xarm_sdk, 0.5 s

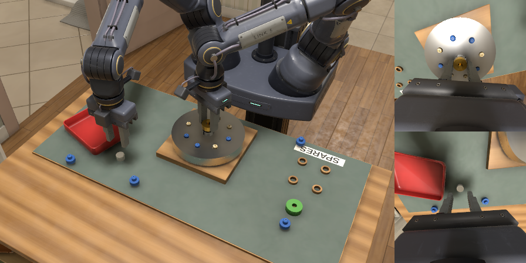R 607 -135 80, 0 0 -100, 0 100 0, 35. L 457 40 92, 0 0 -100, -36 -93 0, 32. Base. Camera 1171 414 822, -63 -36 -69, -49 87 -1
right.set_servo_cartesian([606.9, -135.1, 79.6, 180.0, -0.1, -179.9])
right.set_gripper_position(270)
left.set_servo_cartesian([457.2, 40.3, 91.6, -179.9, 0.0, -21.3])
left.set_gripper_position(248)
base.move(0.0, 0.0, 0.0)

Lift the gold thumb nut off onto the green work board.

right.set_servo_cartesian([606.8, -135.1, 79.6, 180.0, 0.0, -179.9])
left.set_servo_cartesian([456.4, 40.3, 92.9, -180.1, 0.1, -4.1])
left.set_gripper_position(0)
base.move(0.1, 0.0, 0.0)
